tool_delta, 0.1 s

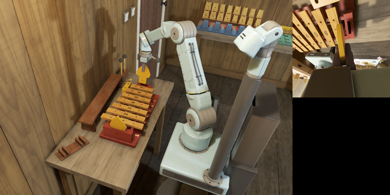R 23 760 1243, -5 99 -15, 33 16 93, 9. Base. Camera 979, 3 62 78, 100 -5 0

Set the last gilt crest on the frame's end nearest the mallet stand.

R493522514500500499491 B500500500
